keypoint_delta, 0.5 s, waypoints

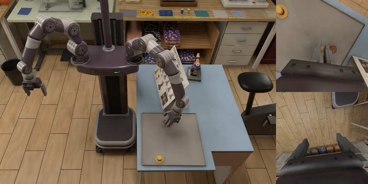R -626 1126 976, 0 100 0, 100 0 1, 94. L 214 1282 856, -28 96 -8, -24 1 97, 16. Base. Camera 1374, 1 75 66, 100 -1 0

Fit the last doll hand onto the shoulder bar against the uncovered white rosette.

R500500500 L545340600533507491542507509 B500500500
